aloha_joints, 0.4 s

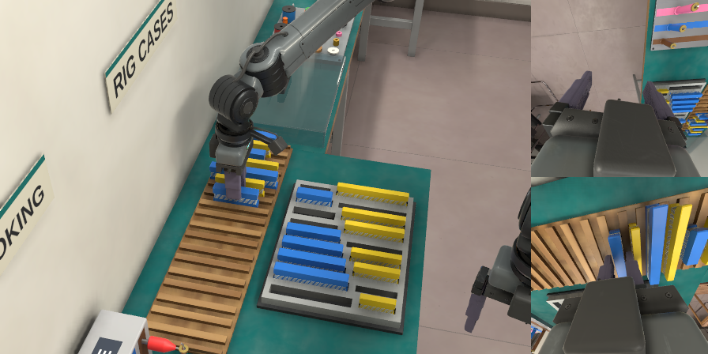R joints -28 -10 25 98 -10 -69 57, 200 -347 49, 0 0 -100, -96 -26 0, 24. L joints 3 0 -5 99 -1 -102 6, 448 209 228, 0 0 -100, 0 -100 0, 94. Torso joints 685. Base. Camera 1081 187 953, -67 -36 -65, -48 88 1
[0.057, -0.008, -0.087, 1.727, -0.012, -1.784, 0.099, 1.00, -0.483, -0.169, 0.445, 1.710, -0.172, -1.201, 0.994, 0.26, 0.685, 0.000, 0.000, 0.000]

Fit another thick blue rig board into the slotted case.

[0.057, -0.008, -0.087, 1.727, -0.012, -1.784, 0.099, 1.00, -0.474, -0.160, 0.441, 1.677, -0.165, -1.178, 0.992, 0.26, 0.685, 0.000, 0.000, 0.000]
